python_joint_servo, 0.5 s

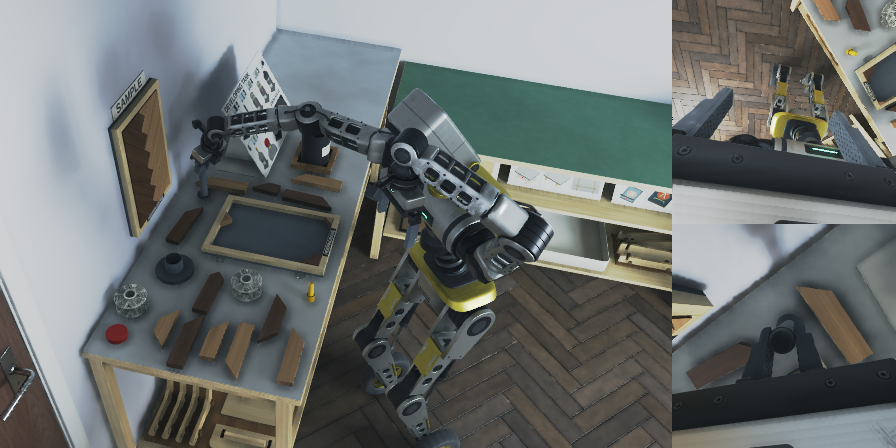R joints 94 59 -117 39 -85 60 -137, 510 -665 132, 19 -33 -93, -87 -50 0, 24. L joints 163 33 -116 89 -31 110 -127, 300 163 535, 0 0 -100, 0 -100 0, 110. Torso joints 428. Base. Camera 920 1019 1506, -35 -64 -68, -90 43 6
right.servo_j([1.642, 1.034, -2.048, 0.681, -1.482, 1.041, -2.398])
right.gripper.move(0.024)
left.servo_j([2.850, 0.574, -2.025, 1.562, -0.544, 1.926, -2.213])
left.gripper.move(0.110)
torso.move(0.428)
base.move(0.000, 0.000, 0.000)

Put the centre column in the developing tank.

right.servo_j([1.987, 1.332, -2.068, 1.081, -1.738, 1.298, -2.213])
right.gripper.move(0.018)
